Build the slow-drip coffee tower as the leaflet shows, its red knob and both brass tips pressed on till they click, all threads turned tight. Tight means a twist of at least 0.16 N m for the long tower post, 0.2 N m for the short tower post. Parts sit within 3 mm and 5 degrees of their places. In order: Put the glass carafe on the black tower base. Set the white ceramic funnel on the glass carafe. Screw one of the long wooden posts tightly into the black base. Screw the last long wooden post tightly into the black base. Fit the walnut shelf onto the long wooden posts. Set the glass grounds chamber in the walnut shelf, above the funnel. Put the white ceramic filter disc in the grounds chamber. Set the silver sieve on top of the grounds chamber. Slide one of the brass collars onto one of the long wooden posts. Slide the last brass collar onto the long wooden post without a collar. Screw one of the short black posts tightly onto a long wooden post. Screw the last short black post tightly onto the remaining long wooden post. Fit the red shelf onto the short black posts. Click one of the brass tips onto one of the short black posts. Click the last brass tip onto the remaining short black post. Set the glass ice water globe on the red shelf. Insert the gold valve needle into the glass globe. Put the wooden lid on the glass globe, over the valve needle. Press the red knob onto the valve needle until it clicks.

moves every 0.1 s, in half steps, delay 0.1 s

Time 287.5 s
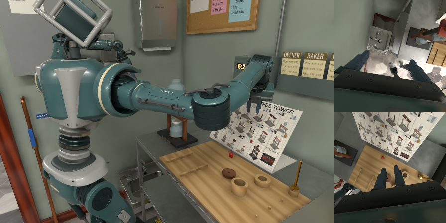C519 R585568436518588543592501461021e523537361 L441556572529596508550492414110e354497544

R582548402507512496497e489508493
R582550402507512496500e500502500
R577556405507512496500
R570558415505510495500
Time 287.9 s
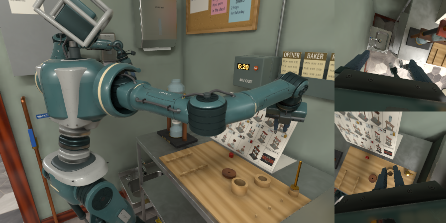C519 R603579415524585547589501454018e521538359 L441556572529596508550492414110e354497544

R551552441503508497500
R529546468501504498500
R511534490501502498500
R502522499
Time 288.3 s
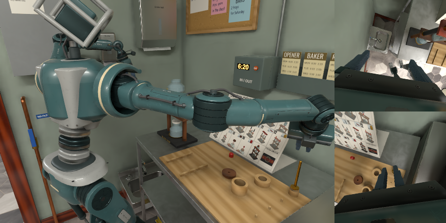C519 R614590401528583548586501449018e524538363 L441556572529596508550492414110e354497544

R500510500
hold
hold
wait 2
R498520501
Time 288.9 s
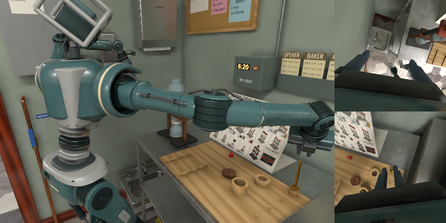C519 R614593401529583548586500448018e525538363 L440556572529596508550492414110e354497544

R497540503
R498550501
R500548500
R500540500
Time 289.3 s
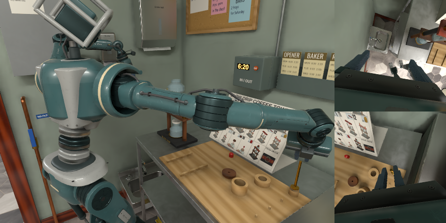C519 R614599401529583548586500448018e525538364 L440556572529596508550492414110e354497544

R500528500
R500516500
R500508500
hold
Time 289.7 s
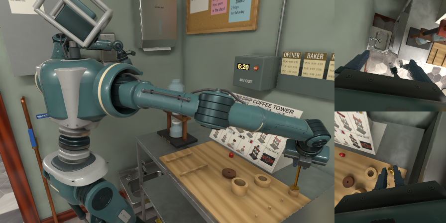C519 R614606401529583548586500448018e527538366 L441556572529596508550492414110e354497544

hold
R500500500500500500482
hold
hold
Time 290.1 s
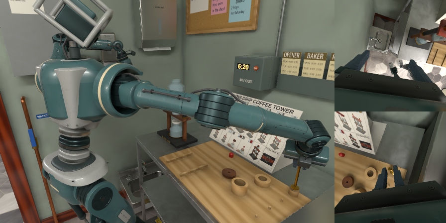C519 R614606401529583548586500448014e527538366 L440556572529596508550492414110e354497544

hold
hold
hold
R500474500
R498448501
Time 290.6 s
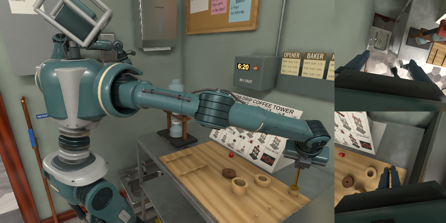C519 R614606401529583548586500448007e527538366 L440556572529596508550492414110e354497544

R494436507
R485438517500498500500
R466432543500494500500e476506475
R448422565500492500500e475508471
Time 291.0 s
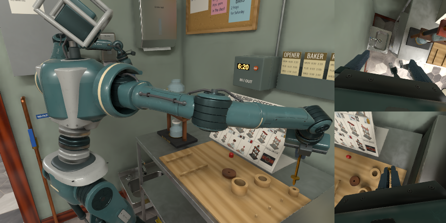C519 R613596402529583548586500448007e524538362 L440556572529596508550492414110e354497544

R435416580500490500500e481506478
R429418587502490501500
R428420591502488501500
R426424590500488500500
